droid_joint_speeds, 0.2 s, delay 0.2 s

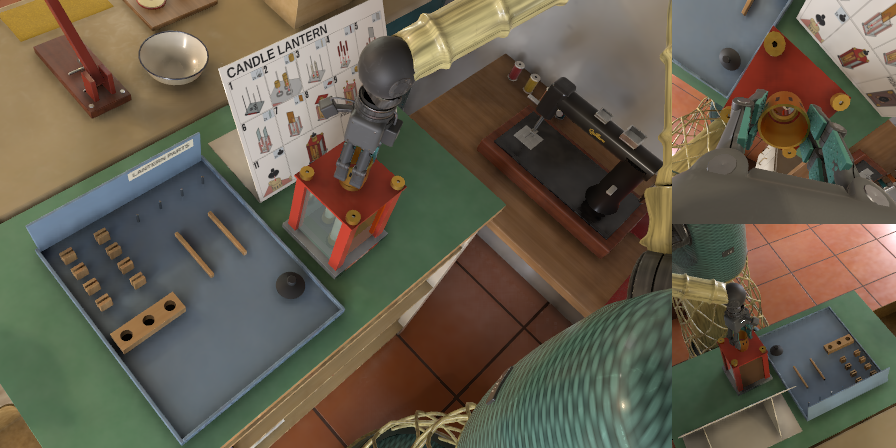R joints 138 45 41 126 -69 -64 49, 588 -209 246, 0 -1 -100, 21 -98 1, 52. Torso joints 723. Base. Camera 356 394 1056, 19 -50 -85, -79 -59 17

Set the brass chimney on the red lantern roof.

[-0.03, -0.02, -0.02, 0.00, -0.03, 0.04, 0.02, 0.60, 0.000, 0.000, 0.000, 0.00]
